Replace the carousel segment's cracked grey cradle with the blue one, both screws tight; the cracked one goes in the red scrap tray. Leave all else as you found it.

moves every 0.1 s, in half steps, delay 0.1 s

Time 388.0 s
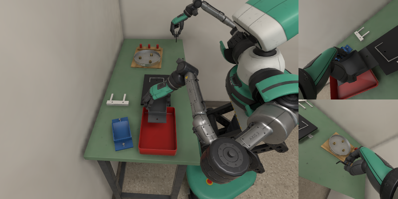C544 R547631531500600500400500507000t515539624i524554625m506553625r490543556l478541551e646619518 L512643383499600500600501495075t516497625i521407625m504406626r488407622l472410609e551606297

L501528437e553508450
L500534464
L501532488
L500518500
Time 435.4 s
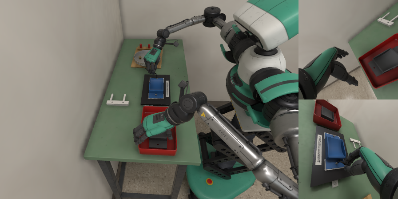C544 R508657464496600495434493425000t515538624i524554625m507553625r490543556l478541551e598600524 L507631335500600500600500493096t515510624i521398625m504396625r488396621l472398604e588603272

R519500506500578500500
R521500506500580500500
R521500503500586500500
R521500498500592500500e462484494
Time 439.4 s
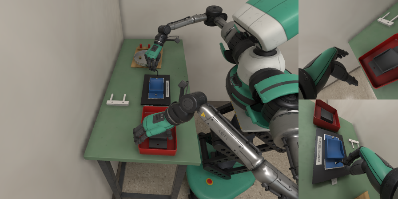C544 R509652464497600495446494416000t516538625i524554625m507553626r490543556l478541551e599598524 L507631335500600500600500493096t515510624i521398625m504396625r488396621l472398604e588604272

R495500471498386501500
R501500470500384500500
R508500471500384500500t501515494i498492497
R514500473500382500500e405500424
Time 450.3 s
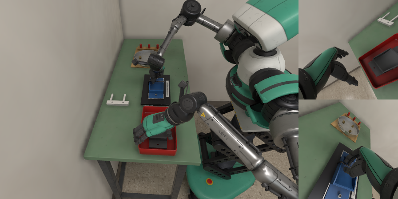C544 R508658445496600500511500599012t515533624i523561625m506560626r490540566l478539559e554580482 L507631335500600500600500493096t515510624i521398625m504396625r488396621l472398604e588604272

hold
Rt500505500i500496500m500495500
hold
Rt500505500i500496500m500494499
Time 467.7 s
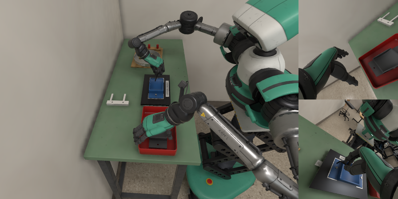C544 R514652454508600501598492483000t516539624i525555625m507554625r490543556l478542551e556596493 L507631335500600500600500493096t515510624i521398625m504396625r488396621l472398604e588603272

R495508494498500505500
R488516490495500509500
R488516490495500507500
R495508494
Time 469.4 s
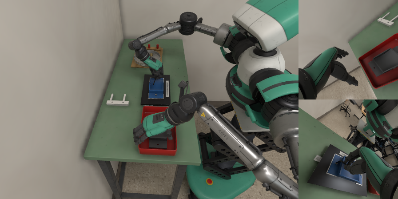C544 R512656451503600498598497483000t516540625i524555625m507554626r490543556l478542551e556597493 L507631335500600500600500493096t515510624i521398625m504396625r488396621l472398604e588603272

R500502500500500500500
R498502501500508500500
R501502502500496500500
R504502500498484501500
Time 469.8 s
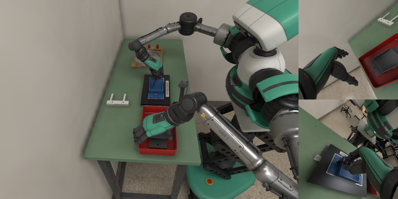C544 R512656451503600498599497483000t516540625i524555625m507554626r490543556l478542551e555597493 L507631335500600500600500493096t515510624i521398625m504396625r488396621l472398604e588603272

R500502500498498501500
R496502502500518500500e502496504
R499500503500506500500
R504500500500486500500
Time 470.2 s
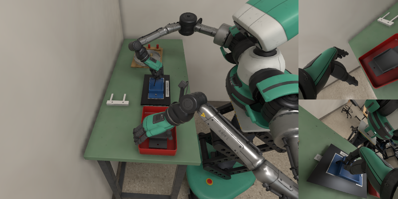C544 R512657451503600498599497483000t516540625i524555625m507554626r490543556l478542551e556597493 L507631335500600500600500493096t515510624i521398625m504396625r488396621l472398604e588603272

R502502499500494500500
R498500501500512500500
R495500503500522500500
R495500503500524500500
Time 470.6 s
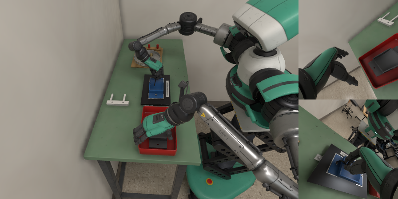C544 R512656451503600498599497484000t516540625i524555625m507554626r490543556l478542551e556597493 L507631335500600500600500493096t515510624i521398625m504396625r488396621l472398604e588603272

R496500502498518501500
hold
hold
hold
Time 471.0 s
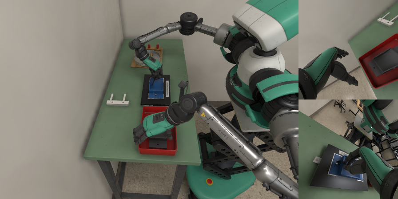C544 R511656452502600498596497472000t516540625i524555625m507554626r490543556l478542551e557598494 L507631335500600500600500493096t515510624i521398625m504396625r488396621l472398604e588603272

hold
hold
R500498500t501515494m499490494
R500496500
R500492500
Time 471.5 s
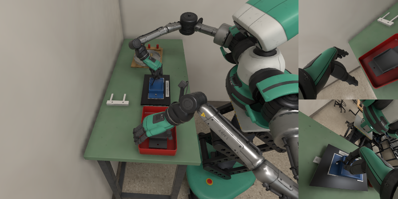C544 R511656452502600498596497472000t516540625i524555625m507554626r490543556l478542551e557598495 L507631335500600500600500493096t515510624i521398625m504396625r488396621l472398604e588603272

R500490500
R501488502
R504486503500496500500
R509484505500494500500
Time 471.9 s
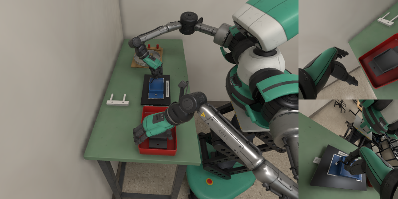C544 R511654452502600497596497472000t516539625i524555625m507553625r490543556l478542551e557597495 L507631335500600500600500493096t515510624i521398625m504396625r488396621l472398604e588603272

R512488507500490500500
R514492511500488500500e505490506
R512496507502488499500
R509498505502492499500
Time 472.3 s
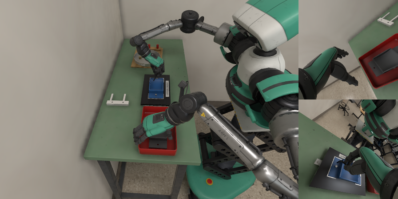C544 R514652454502600498598497480000t516539625i524555625m507553625r490543556l478542551e558596496 L507631335500600500600500493096t515510624i521398625m504396625r488396621l472398604e588603272

hold
R501500502
hold
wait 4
R502488499498506501500
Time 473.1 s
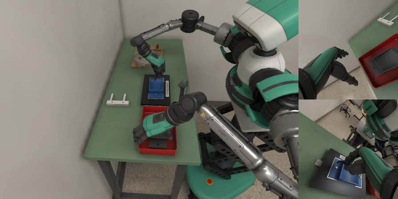C544 R514652454503600498598497482000t516539625i524555625m507553625r490543556l478542551e558595496 L507631335500600500600500493096t515510624i521398625m504396625r488396621l472398604e588603272

R502480499499520503500
R501482497501550502500
R499488494500578500500e534494539
R495492494498596501500e549496552
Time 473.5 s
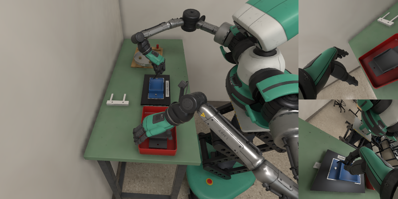C544 R514649453501600498593498465000t516539625i524555625m507553625r490543556l478542551e561595499 L507631335500600500600500493096t515510624i521398625m504396625r488396621l472398604e588603272

R495494494498604501500e559502558
R497498495497606499500t500516494m498492496e569504560
R497498493497606499500
R497498493498606501500
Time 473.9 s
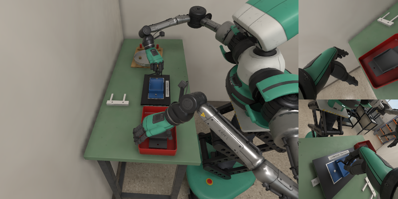C544 R513649452499600499545499411000t516539625i524555625m507553625r490543556l478542551e573594511 L507631335500600500600500493096t515510624i521398625m504396625r488396621l472398604e588603272

R495498494498606501500e574498542
R497498493498600501500e565494533
R497498493498594501500e555496522
R496498491498590501500e541496516
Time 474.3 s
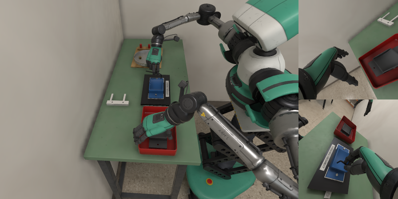C544 R512649451499600500470499405000t516539625i524555625m506553625r490543556l478542551e588594519 L507631335500600500600500493096t515510624i521398625m504396625r488396621l472398604e588603272

R496498491498584501500e527492509
R497498493499582503500e509488500
R497498493501584502500e492494497
R497498493500584500500e471504490
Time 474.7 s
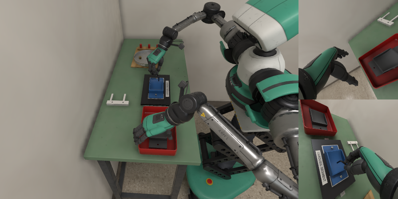C544 R511649449498600500419499442000t516539625i524555625m506553625r490543556l478542551e593593521 L507631335500600500600500493096t515510624i521398625m504396625r488396621l472398604e588603272

R497500493500590500500
R494500492500598500500
R493500490500604500500
R493500490502606499500e406462430
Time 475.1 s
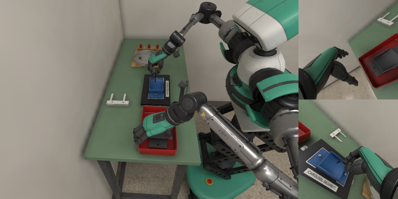C544 R510648448499600501400499505000t516539625i524555625m506553625r490543556l478542551e584591517 L507631335500600500600500493096t515510624i521398625m504396625r488396621l472398604e588603272

R493500490504606498500e406460417
R494500492504606498500e415470412
R496498491501606497500t499515494m500493497e427474409
R497502490501604497500e444464407 Le501502502
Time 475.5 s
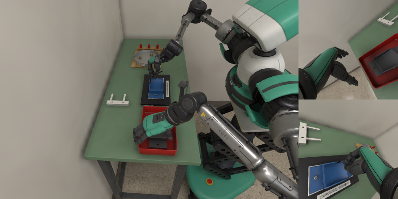C544 R509648446500600501433499574000t516539625i524555625m506553625r490543556l478542551e566584501 L506631335500600500600500493096t515510624i521398625m504396625r488396621l472398604e588603272

R498512492503590496500e459462415
R497528495503568496500m499491495e469490440
R496530497502540499500
R500530500500516500500
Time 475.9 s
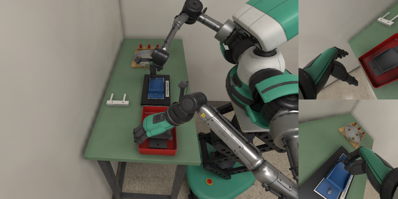C544 R508651445501600502493498600000t515540624i524555625m506554626r490543556l478542551e556579485 L507631335500600500600500493096t515510624i521398625m504396625r488396621l472398604e588603272

R503520501
hold
hold
R500500500
